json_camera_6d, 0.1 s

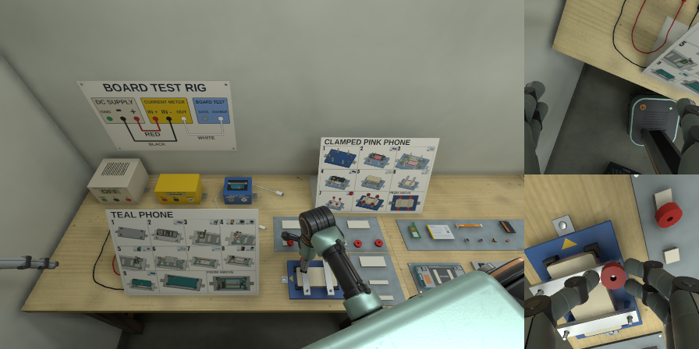R 136 272 788, 0 65 76, 26 -73 63, 24, tips 0 -21 145, 12 20 147, -12 20 147. L -524 212 508, -6 52 85, 94 -26 22, 126, tips 0 75 145, 12 -74 147, -12 -74 147. Base. Head -20 49. Camera 833, 0 -65 -76
{"right": {"position": [0.136, 0.272, 0.788], "rotation": [-0.967, -0.194, 0.166, 0.255, -0.733, 0.631], "gripper": 0.024, "thumb": [0.000, -0.021, 0.145], "index": [0.012, 0.020, 0.147], "middle": [-0.012, 0.020, 0.147]}, "left": {"position": [-0.524, 0.212, 0.508], "rotation": [-0.335, -0.815, 0.473, 0.940, -0.257, 0.222], "gripper": 0.126, "thumb": [0.000, 0.075, 0.145], "index": [0.012, -0.074, 0.147], "middle": [-0.012, -0.074, 0.147]}, "base": [0.000, 0.000, 0.000], "head": [-0.347, 0.856]}

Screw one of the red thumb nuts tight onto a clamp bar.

{"right": {"position": [0.137, 0.272, 0.789], "rotation": [-0.968, 0.189, -0.165, -0.251, -0.734, 0.632], "gripper": 0.025, "thumb": [0.000, -0.021, 0.145], "index": [0.012, 0.019, 0.147], "middle": [-0.012, 0.019, 0.146]}, "left": {"position": [-0.524, 0.212, 0.508], "rotation": [-0.335, -0.815, 0.473, 0.940, -0.258, 0.221], "gripper": 0.126, "thumb": [0.000, 0.075, 0.145], "index": [0.012, -0.074, 0.147], "middle": [-0.012, -0.074, 0.147]}, "base": [0.000, 0.000, 0.000], "head": [-0.345, 0.857]}
